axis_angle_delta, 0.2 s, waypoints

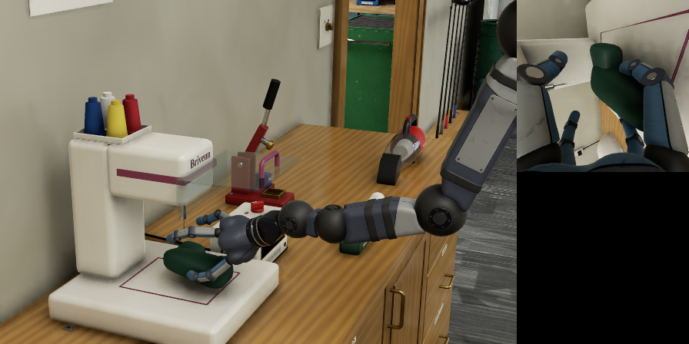R 513 308 138, 81 36 -47, -59 51 -63, 107, tips 0 -74 147, 49 -6 149, -5 49 149, -74 0 147. Base. Camera -768 1136 807, 75 -58 -31, -61 -80 1

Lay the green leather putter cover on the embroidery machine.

position: 2.9 1.2 -0.7; rotation: -0.40 0.91 0.14 0.1; gripper: 9.2; thumb: 0.0 0.0 0.0; index: -1.6 1.1 -0.2; middle: 1.1 -1.6 -0.3; ring: 0.0 0.0 0.0
base: 0.0 0.0 0.0
